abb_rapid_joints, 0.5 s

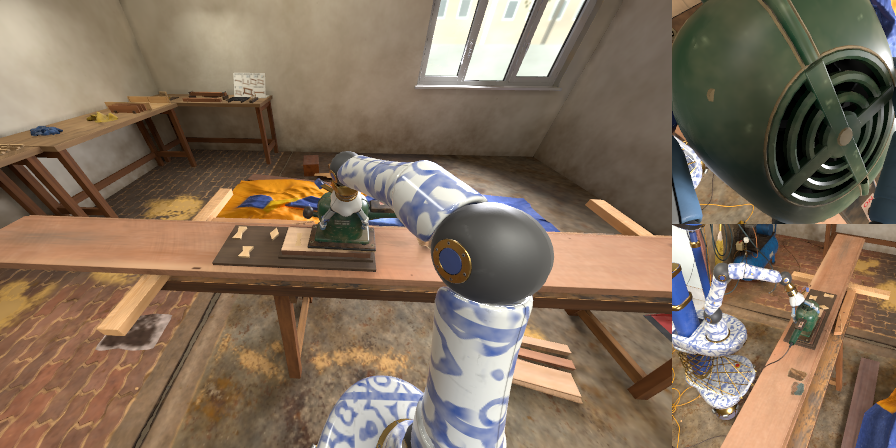R joints 2 15 25 92 -24 48 95, 599 137 228, 49 -2 -87, 41 -88 25, 140, tips 0 -82 145, 75 39 142, -58 32 148. Torso joints 355. Base. Head 1 39. Camera 26 155 660, 77 2 -63, 2 -100 0
MoveAbsJ [1.8,15.3,25.1,92.2,-24.0,48.4,94.5], vmax, fine, tool0;
g_MoveTo 139.6;
Set_thumb [0.0,-82.1,145.1];
Set_index [75.3,38.7,142.3];
Set_middle [-58.4,32.1,148.5];
Set_torso [354.6];
Set_base [0.0,0.0,0.0];
Set_head [1.4,39.2];

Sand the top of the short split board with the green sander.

MoveAbsJ [1.7,14.5,24.7,93.0,-24.3,47.3,94.4], vmax, fine, tool0;
g_MoveTo 124.7;
Set_thumb [-3.0,-45.3,151.2];
Set_index [17.8,4.9,145.6];
Set_middle [-11.1,20.7,144.4];
Set_base [-0.1,-0.6,-0.2];
Set_head [1.2,39.2];
